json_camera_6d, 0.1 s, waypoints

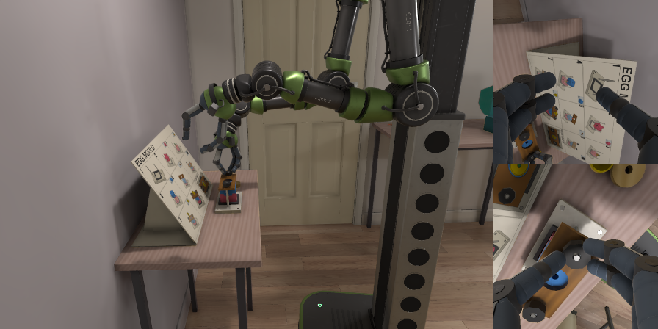R -70 18 1242, 4 94 34, 79 -24 56, 18, tips 0 -18 145, 12 16 146, -12 18 146. L -128 -60 853, -52 78 34, -84 -54 -3, 39, tips 0 29 146, 12 -27 147, -12 -27 147. Camera 1362, -4 -94 -35
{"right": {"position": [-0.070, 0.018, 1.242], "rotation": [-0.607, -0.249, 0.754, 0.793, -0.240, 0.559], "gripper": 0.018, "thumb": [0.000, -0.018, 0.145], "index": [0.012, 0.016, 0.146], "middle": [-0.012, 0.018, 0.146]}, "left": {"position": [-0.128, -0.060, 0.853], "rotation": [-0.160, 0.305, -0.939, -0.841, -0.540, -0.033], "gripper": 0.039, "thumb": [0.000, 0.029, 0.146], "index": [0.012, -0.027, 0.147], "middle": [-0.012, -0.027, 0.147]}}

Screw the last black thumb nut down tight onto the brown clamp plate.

{"right": {"position": [-0.070, 0.020, 1.244], "rotation": [-0.586, -0.258, 0.768, 0.809, -0.234, 0.539], "gripper": 0.003, "thumb": [0.000, -0.013, 0.143], "index": [0.012, 0.013, 0.145], "middle": [-0.012, 0.015, 0.145]}, "left": {"position": [-0.129, -0.060, 0.854], "rotation": [-0.162, 0.304, -0.939, -0.841, -0.540, -0.030], "gripper": 0.039, "thumb": [0.000, 0.029, 0.146], "index": [0.012, -0.028, 0.147], "middle": [-0.012, -0.028, 0.147]}}
